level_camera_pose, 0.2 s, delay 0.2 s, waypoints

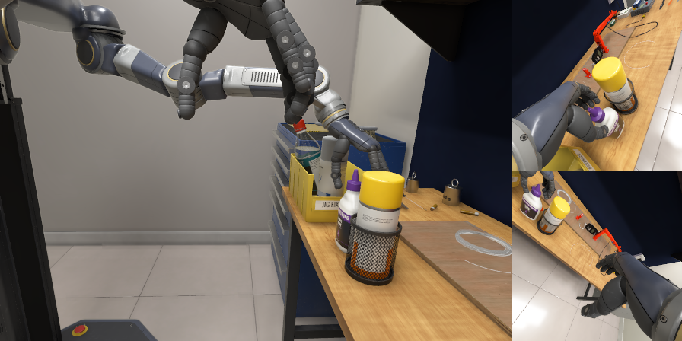R -14 18 287, 0 97 -23, 100 1 4, 85, tips 15 -4 124, 21 97 125, 4 97 125, -13 97 122, -28 97 106. L 209 186 579, -3 99 -14, -83 5 55, 49, tips 15 -15 124, 21 -79 125, 4 -79 125, -12 -79 122, -27 -81 109. Camera 331, 1 27 96, 100 -3 0
R497505322500597477600501504085t500500500i500500500m500500500r500500500l500500500 L552546395497599486417505555049t500500500i500500500m500500500r500500500l500500500

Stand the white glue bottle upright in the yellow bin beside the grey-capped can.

R497505322500597477600501504086t500499500l500501500 L552546395497599486417505555047t500498500i500502500m500502500r500502500l500503500
